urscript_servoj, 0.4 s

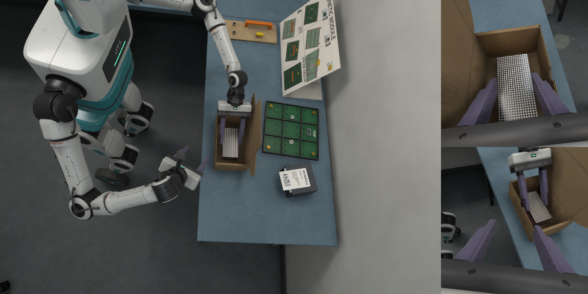R joints 29 45 -7 108 -90 94 -41, 463 -205 192, 19 68 -71, 96 -27 0, 71. L joints 78 19 -100 68 -64 35 -45, 581 -61 55, 17 -68 -71, -97 -24 0, 63. Torso joints 370. Base. Camera 506 -547 1259, 3 35 -94, 96 24 12
servoj([0.5099, 0.7827, -0.1236, 1.8817, -1.5718, 1.6341, -0.7114]) # right
rq_move(114) # right
servoj([1.3660, 0.3338, -1.7523, 1.1924, -1.1204, 0.6162, -0.7823]) # left
rq_move(129) # left
set_torso([0.370])
set_base([0.000, 0.000, 0.0000])

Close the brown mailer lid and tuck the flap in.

servoj([1.3643, 0.3329, -1.7518, 1.1902, -1.1200, 0.6163, -0.7835]) # left
rq_move(99) # left
set_base([0.000, 0.000, 0.0001])
